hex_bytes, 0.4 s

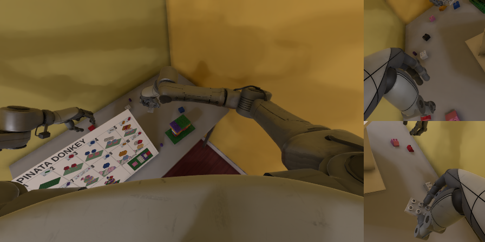R -164 584 426, -1 100 1, -98 -1 18, 12, tips 17 32 122, 18 72 123, 7 48 70, -11 45 62. L -481 587 308, 0 100 0, -57 0 -82, 42, tips 14 -22 134, 26 -80 135, 7 -80 135, -11 -43 71. Base. Camera 713, 0 87 50, 100 0 0

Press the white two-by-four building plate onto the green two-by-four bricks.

8EA57E71F8097FD46DFFF800800800800800800800800800800800800800800800800800800978800800800800800800800800800800800800800800800
